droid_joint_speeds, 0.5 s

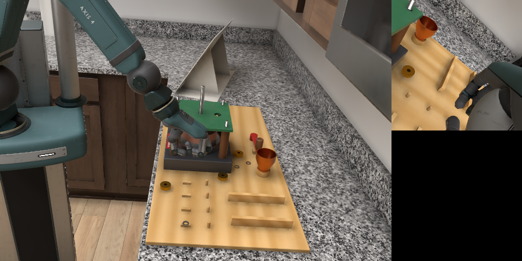R joints -64 13 127 3 0, 257 440 1047, 0 0 -100, 44 90 0, 6, tips 18 32 106, 18 62 107, 7 43 73. Torso joints 700. Base. Camera 980 180 1556, -82 31 -49, 31 95 8

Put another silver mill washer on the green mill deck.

[0.32, 0.36, 0.00, -0.37, 0.00, 0.94, 0.000, 0.000, 0.000, 0.000, 0.000, 0.000, 0.000, 0.000, 0.003, 0.000, 0.000, 0.000, 0.000]
